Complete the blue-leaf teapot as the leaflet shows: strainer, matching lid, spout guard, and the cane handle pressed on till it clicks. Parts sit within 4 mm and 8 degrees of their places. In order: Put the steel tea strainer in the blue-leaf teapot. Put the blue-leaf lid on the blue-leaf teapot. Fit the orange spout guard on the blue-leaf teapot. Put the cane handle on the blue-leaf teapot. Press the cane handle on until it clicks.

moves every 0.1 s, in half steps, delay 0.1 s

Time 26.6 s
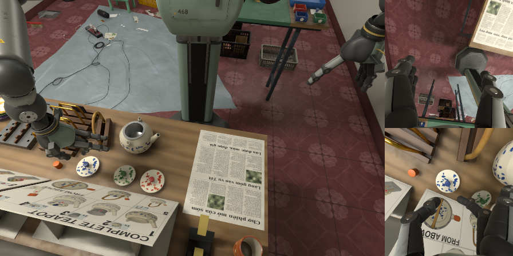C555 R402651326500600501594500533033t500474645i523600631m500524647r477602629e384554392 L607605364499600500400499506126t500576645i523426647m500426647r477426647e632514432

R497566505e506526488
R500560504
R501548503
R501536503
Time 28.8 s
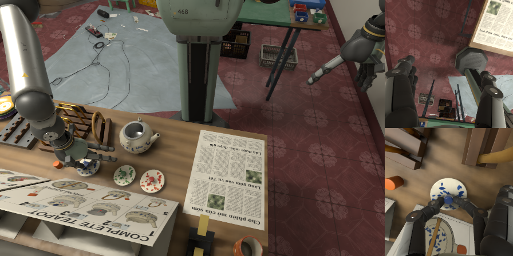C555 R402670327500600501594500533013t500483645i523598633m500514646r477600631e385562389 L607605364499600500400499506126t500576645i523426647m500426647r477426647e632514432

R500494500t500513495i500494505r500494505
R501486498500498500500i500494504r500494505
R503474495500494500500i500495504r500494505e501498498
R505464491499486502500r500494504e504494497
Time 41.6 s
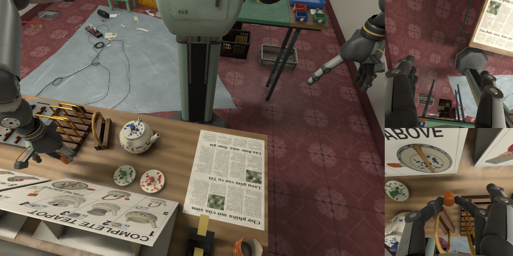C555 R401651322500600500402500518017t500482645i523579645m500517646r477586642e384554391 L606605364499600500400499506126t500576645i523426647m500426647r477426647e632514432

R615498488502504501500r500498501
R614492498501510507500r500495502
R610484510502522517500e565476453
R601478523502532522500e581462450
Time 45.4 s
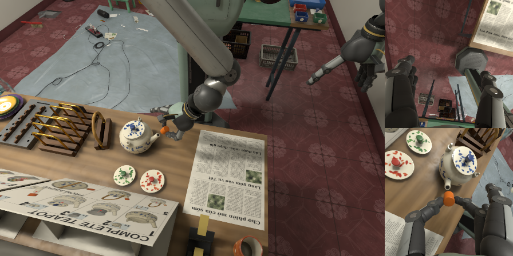C555 R476647349444582514460459582017t500482645i523578645m500517646r477578645e471539372 L607605364499600500400499506126t500576645i523426647m500426647r477426647e632514432

R489504499500502500500
R489504499
R489504499
R489504499
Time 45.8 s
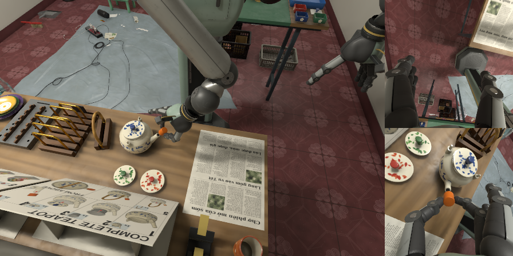C555 R474648348445582514461459582017t500482645i523578645m500517646r477578645e470539371 L607605363499600500400499506126t500576645i523426647m500426647r477426647e632514432

R491504500
R490504502
R488504501
R490504502
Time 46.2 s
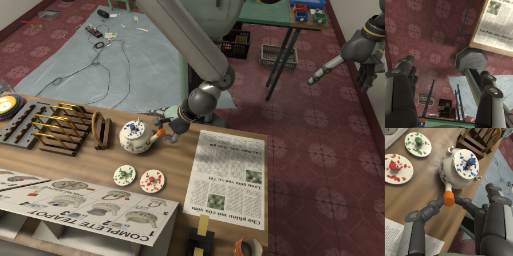C555 R472650348445582514461459582017t500482645i523578645m500517646r477578645e468540371 L607605364499600500400499506126t500576645i523426647m500426647r477426647e632514432

R492506503
R492508503
R492508503
R492506503
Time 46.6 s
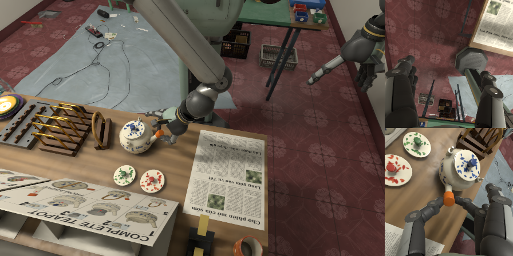C555 R471651348444582514461459582017t500482645i523578645m500517646r477578645e468541370 L607605364499600500400499506126t500576645i523426647m500426647r477426647e632514432

R491506504
R493508505
R494508503
R494506503
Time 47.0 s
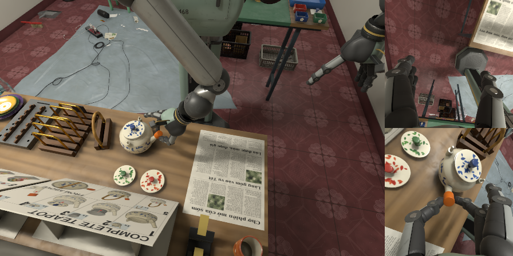C555 R470653348445582514461459582017t500482645i523578645m500517646r477578645e467542369 L607605364499600500400499506126t500576645i523426647m500426647r477426647e632514432

hold
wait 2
Rt500507498m500488496
Rt500499500m500499500
Rm500501500
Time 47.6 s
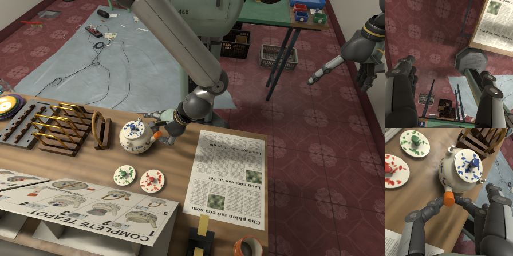C555 R469654348445582514461459582018t500482645i523578645m500517646r477578645e466542369 L607605364499600500400499506126t500576645i523426647m500426647r477426647e632514432

hold
Rt500499500
Rm500500499
Rt500495500i500502499m500504500r500502499
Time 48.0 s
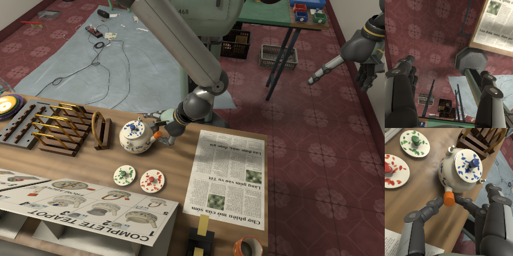C555 R469654348445582514461459582022t500480645i523578645m500519647r477578645e466542369 L607605364499600500400499506126t500576645i523426647m500426647r477426647e632514432

Rt500491500i500513493m500509500r500513493
R502492501i500514492m500508500r500516491
R507486499t500495500i500514492m500505500r500516490
R512480499500502500500i500511492r500513491
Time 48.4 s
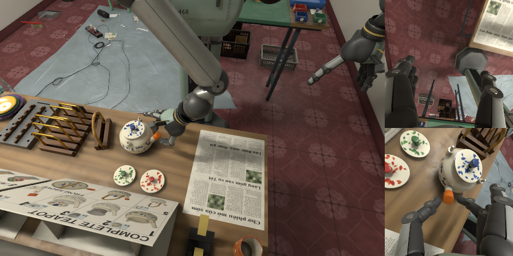C555 R470653348444582514461459582036t500473645i523589640m500526647r477590639e467542370 L607605363499600500400499506126t500576645i523426647m500426647r477426647e632514432

R512476499498504499500i500510492r500510492
R506472501494506499500i500508493
R496470503492510498500i500506495
R482466504486520497500r500503497
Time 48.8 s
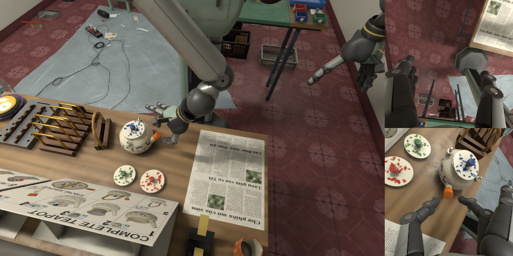C555 R472647347445583514464462585037t500472645i523600631m500527646r477600632e466538371 L607605364499600500400499506126t500576645i523426647m500426647r477426647e632514432

R468462506479530493500e446454508
R452458509473538491500e429442515
R441456514472546490500e408446517
R435460516472550490500
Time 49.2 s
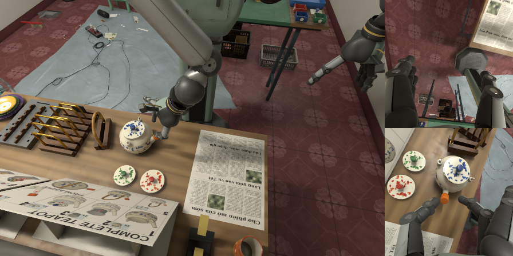C555 R465639348453587512484478596037t500472645i523603629m500527646r477600632e449526374 L607605363499600500400499506126t500576645i523426647m500426647r477426647e632514432

R434462515472550490500
R434466515474550489500
R433468517476550490500
R433472517479552489500
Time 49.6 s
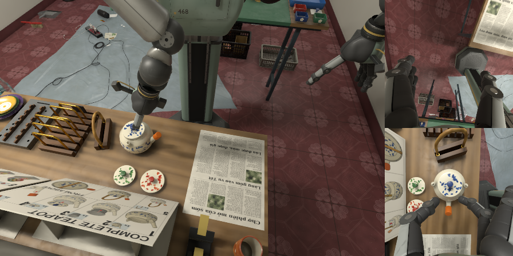C555 R451632351465593509521499598037t500472645i523603629m500527646r477600632e424521381 L607605364499600500400499506126t500576645i523426647m500426647r477426647e632514432

R432474518479552489500
R427478518481552488500e400498558
R426482520484552487500e404504563
R428484521484554487500e407512566
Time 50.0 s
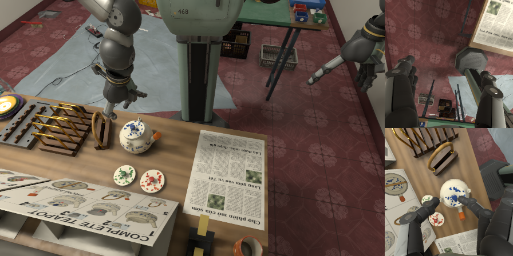C555 R436627355476597506558509581037t500472645i523603629m500527646r477600632e401520393 L607605364499600500400499506126t500576645i523426647m500426647r477426647e632514432

R428486521484554487500e408524569
R428490521487554486500e408540572
R428496521490554486500
R433502521491552486500
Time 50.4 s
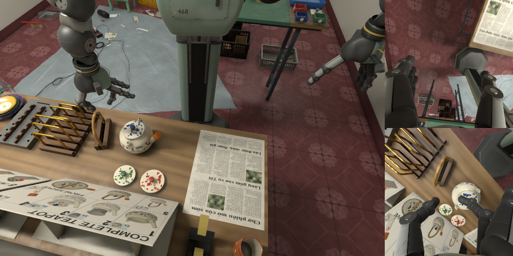C555 R419625360491600503589507545037t500472645i523603629m500527646r477600632e381528410 L607605364499600500400499506126t500576645i523426647m500426647r477426647e632514432

R441510519493546487500
R456518515496536491500
R472522510498526495500
R484524505499516497500
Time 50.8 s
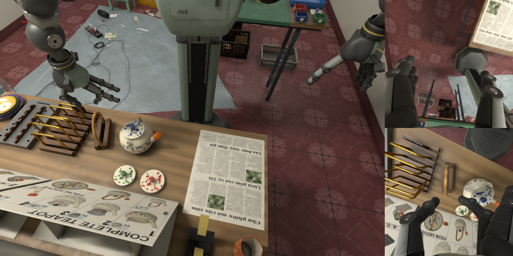C555 R410628363499600501598501520037t500472645i523603629m500527646r477600632e371537421 L606605364499600500400499506126t500576645i523426647m500426647r477426647e632514432

R492524503498508499500
R496524503
R500522504
R500518504500500500500
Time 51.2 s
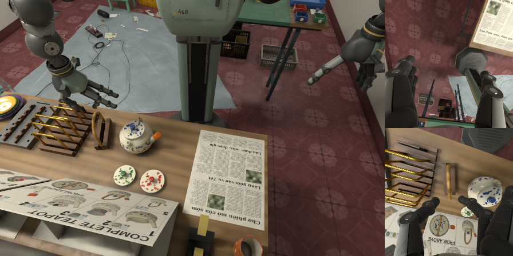C555 R408633363499600500599501515037t500472645i523603629m500527646r477600632e370540421 L607605363499600500400499506126t500576645i523426647m500426647r477426647e632514432

R501512503
R500506500
R500502500
R501500503
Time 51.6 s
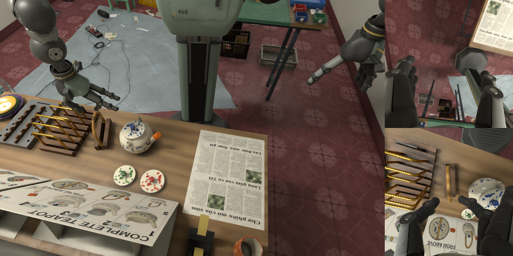C555 R408636363499600500599500514037t500472645i523603629m500527646r477600632e370541420 L606605364499600500400499506126t500576645i523426647m500426647r477426647e632514432

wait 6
R501500503
hold
hold
hold
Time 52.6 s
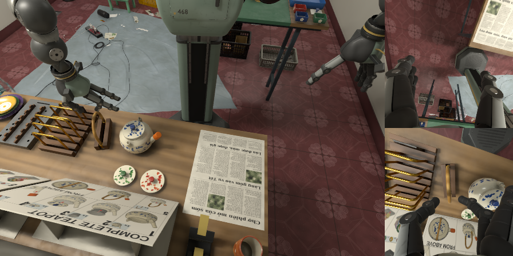C555 R408636363499600500599501514037t500472645i523603629m500527646r477600632e370541420 L606605364499600500400499506126t500576645i523426647m500426647r477426647e632514432

R500508500500502500500t500504500m500497500r500503497
R501520498t500505500m500495500
R502532496498502499500t500505500e497522489
R502536496t500502499m500497499r500503497e494532490
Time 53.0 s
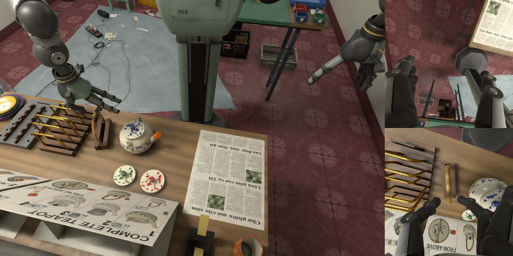C555 R408640362500600500599500513030t500476645i523603629m500523646r477599632e369543419 L607605364499600500400499506126t500576645i523426647m500426647r477426647e632514432

R500532500t500507498i500498502m500490497r500502499
R501524503t500501500i500499500m500499500r500504497
R501514503t500505499i500499501m500493499r500502498
R501508503t500498501i500501499m500503502r500502498e496514498
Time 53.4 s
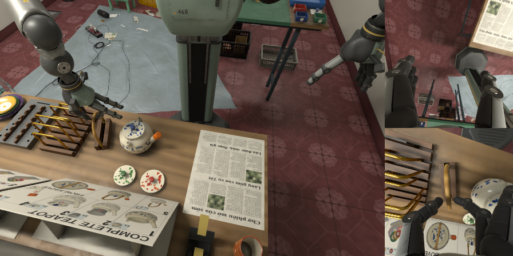C555 R408646362500600500599500513020t500479644i523600632m500517645r477601631e369547417 L606605364499600500400499506126t500576645i523426647m500426647r477426647e632514432

Ri500503497m500503501r500502498e499510497
R499502502501502498500t500498501
hold
R501498503500500500500i500503497
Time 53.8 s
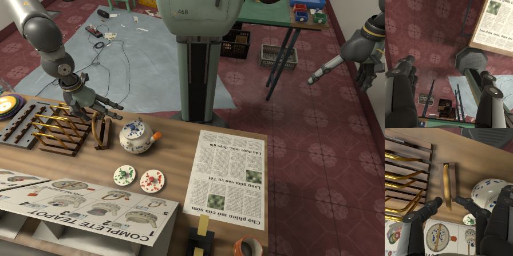C555 R408647362501600500599499512025t500478645i523600631m500521646r477601631e369548417 L606605364499600500400499506126t500576645i523426647m500426647r477426647e632514432

R501498503t500502500i500502498m500499500r500502498
Rt500505500m500495500
Rt500505500
Rt500505500i500503497m500495500
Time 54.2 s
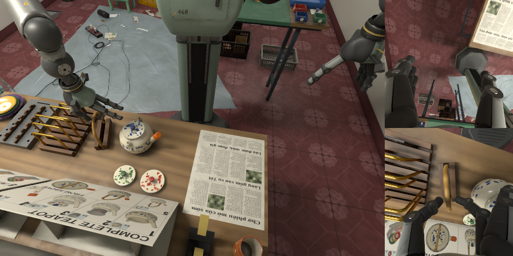C555 R409647362500600500599500512018t500481645i523599632m500517646r477600631e369548417 L607605364499600500400499506126t500576645i523426647m500426647r477426647e632514432

Rt500505500m500495500
Rt500505500m500495500
Rt500505500m500495500
Rt500505500m500495500
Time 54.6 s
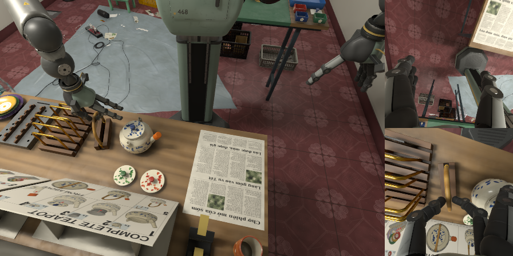C555 R408647362500600500599500512010t500486645i523599632m500513647r477600631e369548417 L606605364499600500400499506126t500576645i523426647m500426647r477426647e632514432

Rt500501500m500499500
Rt500504498i500503498m500493497r500502498
Rt500507496i500499500m500487494r500499501
Rt500510495i500496503m500484492r500495504
Ri500494505r500493505
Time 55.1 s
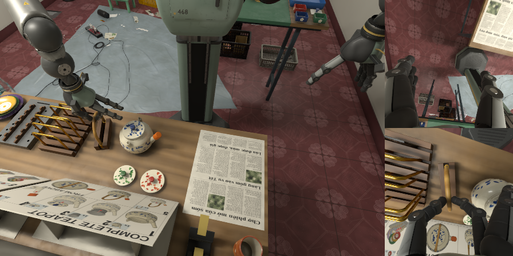C555 R408647362500600500599500512006t500487644i523598633m500511646r477598633e369548417 L606605364499600500400499506126t500576645i523426647m500426647r477426647e632514432

R501490503t500510496i500494505m500485493r500493505
R501480503i500493505r500493505
R499466502i500494505r500493504
R501458503i500494504r500493504
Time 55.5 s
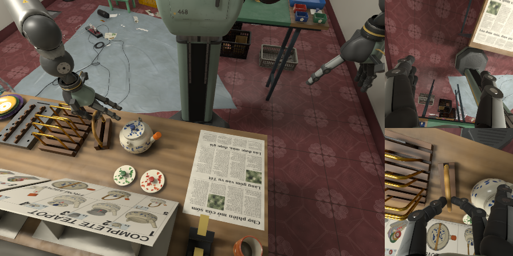C555 R409644362500600500599500512006t500487644i523592638m500511646r477591638e368547418 L606605364499600500400499506126t500576645i523426647m500426647r477426647e632514432

R506458501500502500500i500494504r500494503
R519460499500508500500r500494503
R548450491500518500500r500494503
R578438484500526500500i500499500r500494503e538450452
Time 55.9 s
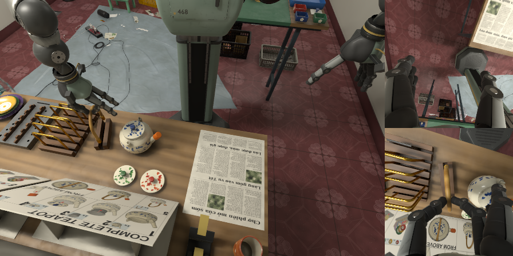C555 R411635362500600500600500508006t500487644i523586642m500511646r477583643e370543417 L606605364499600500400499506126t500576645i523426647m500426647r477426647e632514432

R595436482501532503500e551440441
R602438481500532500500e564440439
R604446482500530500500i500497501e571432447
R594454484500526500500e570440453
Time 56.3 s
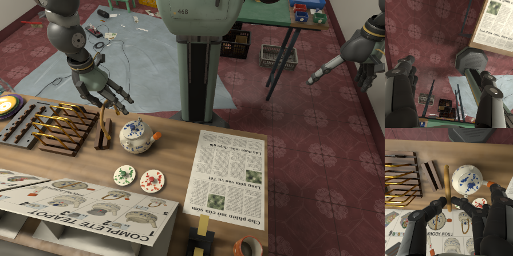C555 R435620356499600500598501483006t500487644i523584642m500511646r477578645e383529405 L607605363499600500400499506126t500576645i523426647m500426647r477426647e632514432

R566472490i500495502r500499500
R535488493i500495502
R513502498499502497500
R504506500
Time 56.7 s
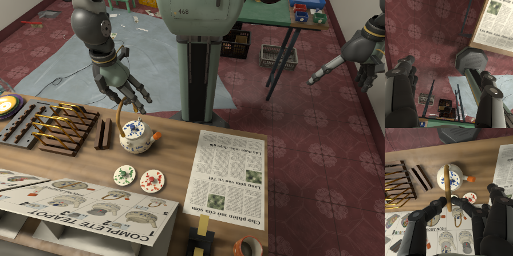C555 R445616354499600500597501476006t500487644i523579644m500511646r477577645e391525399 L607605363499600500400499506126t500576645i523426647m500426647r477426647e632514432

R501506503
R499506502
R499508502
R499508502
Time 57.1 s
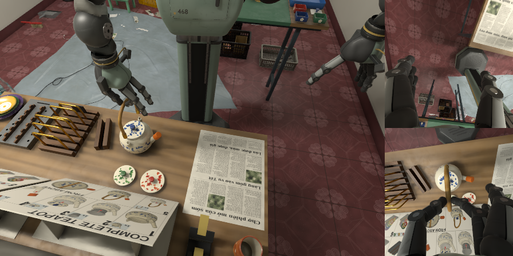C555 R446618354500600500597500476006t500487644i523578645m500511646r477577645e390526399 L607605364499600500400499506126t500576645i523426647m500426647r477426647e632514432

R498508504
R498508504
hold
R499502502
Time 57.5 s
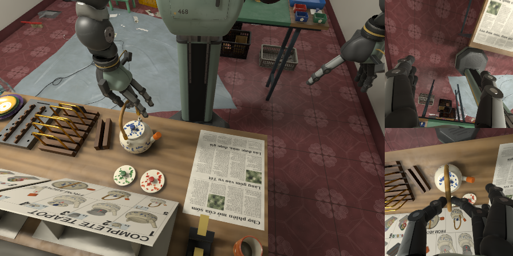C555 R446620354500600500597500476006t500487644i523578645m500511646r477577645e390527398 L607605364499600500400499506126t500576645i523426647m500426647r477426647e632514432

hold
hold
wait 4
R497502501
R496506500501498498500
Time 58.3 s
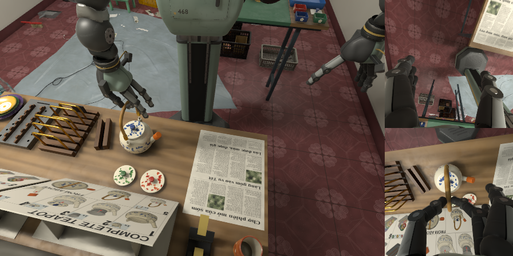C555 R446621354500600500597500476006t500487644i523578645m500511646r477577645e390527398 L607605364499600500400499506126t500576645i523426647m500426647r477426647e632514432

R494508499
R495508497502500496500
R496508498
R497508501
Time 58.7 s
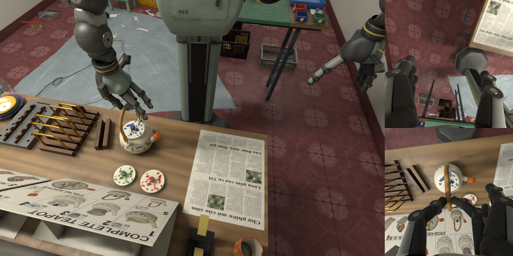C555 R445623353502600501597499476006t500487644i523578645m500511646r477577645e389529398 L607605364499600500400499506126t500576645i523426647m500426647r477426647e632514432

R499508502498498499500
R499510502
R498510504500500500500
R498510504
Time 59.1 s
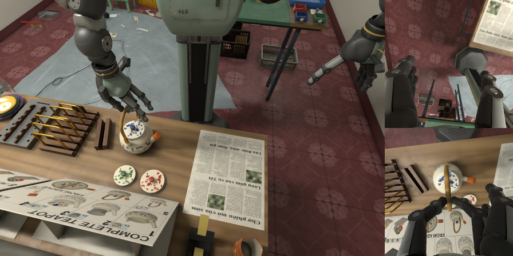C555 R445625353502600501597498477006t500487644i523578645m500511646r477577645e389530397 L607605364499600500400499506126t500576645i523426647m500426647r477426647e632514432

R499508502
R499506502
R499504502
R499498502
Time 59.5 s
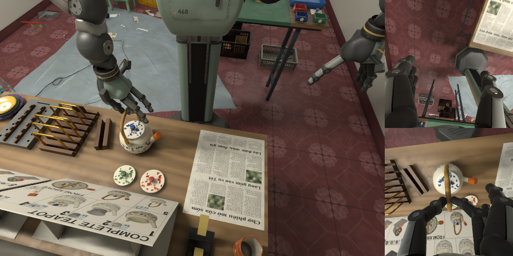C555 R445627353502600501597498477006t500487644i523578645m500511646r477577645e389531397 L607605364499600500400499506126t500576645i523426647m500426647r477426647e632514432

hold
hold
hold
hold
hold
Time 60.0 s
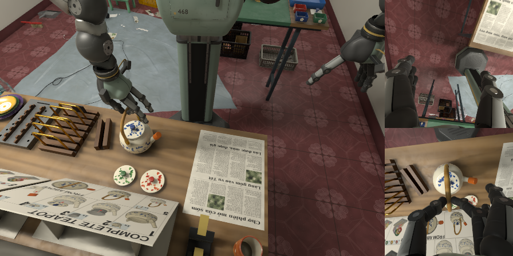C555 R445626353502600501597498477007t500487645i523578645m500511646r477577645e389531397 L607605364499600500400499506126t500576645i523426647m500426647r477426647e632514432

Rt500509496m500487494
Rt500504499m500494498
Rt500499500m500500501
Rm500501500
R500496504t500499500
R500494504t500499500m500501499
R499488502t500498499m500501499
R499482502t500497500m500503500
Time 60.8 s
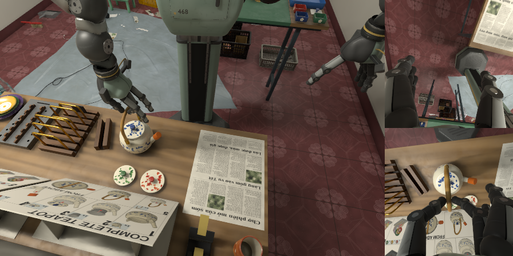C555 R445626353502600501597498477010t500486645i523578645m500513646r477577645e389530397 L607605364499600500400499506126t500576645i523426647m500426647r477426647e632514432

R499482502t500497500i500508496r500508496
R499488502i500514493r500516491
R499494502t500498500i500514492m500502500
Ri500513491r500513492
